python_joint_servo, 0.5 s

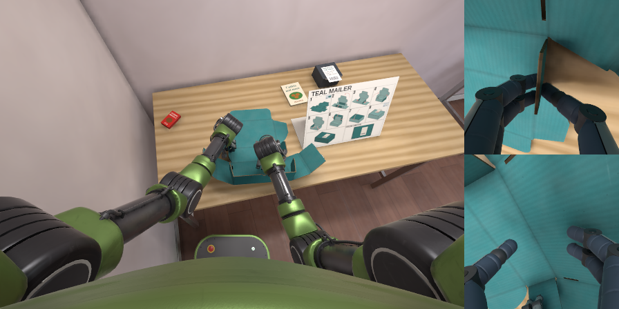R joints -16 -2 92 -23 -56 -142, 503 -138 864, 0 0 -100, -97 26 0, 60, tips 0 -39 146, 12 38 147, -12 38 147. L joints -25 24 53 -24 -86 -55, 571 18 831, 13 -25 -96, -7 96 -26, 0, tips 0 6 145, 12 -9 146, -12 -9 146. Torso joints 762. Base. Head 0 64. Camera 96 -1 1747, 44 0 -90, 0 -100 0
right.servo_j([-0.278, -0.035, 1.600, -0.407, -0.976, -2.475])
right.gripper.move(0.060)
right.move_thumb(0.000, -0.039, 0.146)
right.move_index(0.012, 0.038, 0.147)
right.move_middle(-0.012, 0.038, 0.147)
left.servo_j([-0.433, 0.418, 0.930, -0.425, -1.496, -0.954])
left.gripper.move(0.000)
left.move_thumb(0.000, 0.006, 0.145)
left.move_index(0.012, -0.009, 0.146)
left.move_middle(-0.012, -0.009, 0.146)
torso.move(0.762)
base.move(0.000, 0.000, 0.000)
head.move(-0.001, 1.117)

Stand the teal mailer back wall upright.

right.servo_j([-0.405, 0.055, 1.498, -0.505, -1.042, -2.290])
right.gripper.move(0.057)
right.move_thumb(0.000, -0.037, 0.145)
right.move_index(0.012, 0.036, 0.146)
right.move_middle(-0.012, 0.037, 0.147)
left.servo_j([-0.326, 0.416, 0.933, -0.447, -1.427, -1.093])
left.move_thumb(0.000, -0.009, 0.137)
left.move_index(0.012, 0.003, 0.142)
left.move_middle(-0.012, 0.002, 0.142)
